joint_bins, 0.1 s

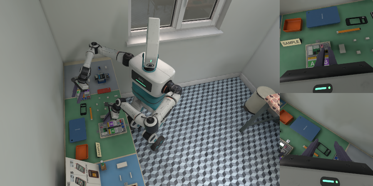R joints 100 70 -95 115 -108 73 52, 528 -336 982, 50 -3 -87, -7 -100 -1, 70. L joints 89 13 -103 108 -127 67 76, 465 -71 878, 46 -27 -85, -50 -86 0, 14. Torso joints 346. Base. Camera 824 588 2122, -48 -42 -77, -70 71 5

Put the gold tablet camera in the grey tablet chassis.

128 128 128 128 128 128 128 140 127 126 128 123 129 126 125 23 128 128 128 128
